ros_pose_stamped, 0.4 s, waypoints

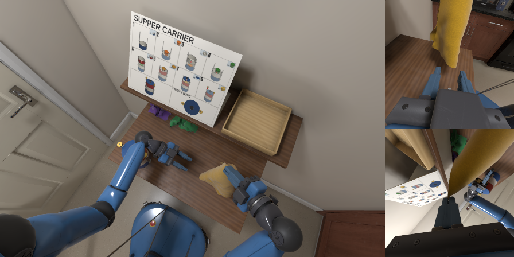R 457 -111 422, 46 77 -44, -68 -1 -74, 2. L 457 50 187, 5 -91 -42, -100 -5 0, 39. Base. Camera 293 -51 1037, 36 17 -92, 47 -88 2
right_pose: {position: {x: 0.4572, y: -0.1106, z: 0.4222}, orientation: {x: -0.712, y: 0.461, z: 0.020, w: 0.530}}
right_gripper: {position: 0.0017}
left_pose: {position: {x: 0.4566, y: 0.0498, z: 0.1873}, orientation: {x: 0.612, y: -0.578, z: 0.391, w: 0.372}}
left_gripper: {position: 0.0388}
base: {forward: 0.0000, left: 0.0000, turn_left: 0.000}

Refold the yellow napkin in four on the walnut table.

right_pose: {position: {x: 0.4492, y: -0.1064, z: 0.4208}, orientation: {x: -0.737, y: 0.401, z: 0.062, w: 0.541}}
right_gripper: {position: 0.0028}
left_pose: {position: {x: 0.4685, y: 0.0499, z: 0.1867}, orientation: {x: 0.567, y: -0.611, z: 0.374, w: 0.406}}
base: {forward: 0.0001, left: 0.0000, turn_left: 0.000}
